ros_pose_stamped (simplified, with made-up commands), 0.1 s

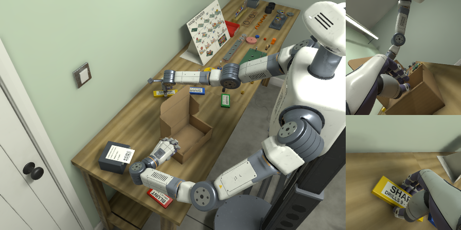R 707 -330 16, 0 0 -100, 48 -88 0, 42, tips 15 17 124, 21 73 125, 4 74 125, -12 72 122, -28 73 109. L 480 98 105, -20 -75 -63, 33 56 -76, 3, tips 15 -38 124, 21 -55 126, 4 -56 125, -12 -56 122, -28 -59 109. Base. Camera 241 815 1136, 23 -64 -73, -93 -36 2
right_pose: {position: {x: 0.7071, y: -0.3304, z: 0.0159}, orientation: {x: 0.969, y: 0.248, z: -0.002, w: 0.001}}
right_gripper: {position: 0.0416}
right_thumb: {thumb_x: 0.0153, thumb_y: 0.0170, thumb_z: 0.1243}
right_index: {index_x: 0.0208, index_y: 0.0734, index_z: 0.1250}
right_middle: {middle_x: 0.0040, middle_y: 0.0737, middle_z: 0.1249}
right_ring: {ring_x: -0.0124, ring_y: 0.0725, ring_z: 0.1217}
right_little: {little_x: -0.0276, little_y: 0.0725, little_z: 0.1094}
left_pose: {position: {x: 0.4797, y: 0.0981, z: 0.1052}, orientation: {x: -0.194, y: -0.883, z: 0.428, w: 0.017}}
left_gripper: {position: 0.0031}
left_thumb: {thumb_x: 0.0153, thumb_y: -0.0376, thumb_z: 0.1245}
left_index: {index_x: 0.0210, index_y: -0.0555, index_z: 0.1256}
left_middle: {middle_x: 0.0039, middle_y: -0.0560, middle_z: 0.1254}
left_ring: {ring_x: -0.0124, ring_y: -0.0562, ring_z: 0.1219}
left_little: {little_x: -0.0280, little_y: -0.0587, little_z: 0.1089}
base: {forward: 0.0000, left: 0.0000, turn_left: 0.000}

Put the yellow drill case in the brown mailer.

right_pose: {position: {x: 0.7071, y: -0.3304, z: 0.0278}, orientation: {x: 0.969, y: 0.248, z: -0.002, w: 0.001}}
right_gripper: {position: 0.0253}
right_thumb: {thumb_x: 0.0173, thumb_y: 0.0430, thumb_z: 0.1183}
right_index: {index_x: 0.0208, index_y: 0.0631, index_z: 0.1226}
right_middle: {middle_x: 0.0039, middle_y: 0.0692, middle_z: 0.1237}
right_ring: {ring_x: -0.0124, ring_y: 0.0705, ring_z: 0.1210}
right_little: {little_x: -0.0275, little_y: 0.0717, little_z: 0.1094}
left_pose: {position: {x: 0.4796, y: 0.0980, z: 0.1053}, orientation: {x: -0.194, y: -0.883, z: 0.428, w: 0.017}}
left_gripper: {position: 0.0035}
left_thumb: {thumb_x: 0.0154, thumb_y: -0.0374, thumb_z: 0.1246}
left_index: {index_x: 0.0210, index_y: -0.0557, index_z: 0.1257}
left_middle: {middle_x: 0.0039, middle_y: -0.0562, middle_z: 0.1254}
left_ring: {ring_x: -0.0125, ring_y: -0.0561, ring_z: 0.1219}
left_little: {little_x: -0.0278, little_y: -0.0588, little_z: 0.1092}
base: {forward: 0.0001, left: 0.0000, turn_left: 0.000}
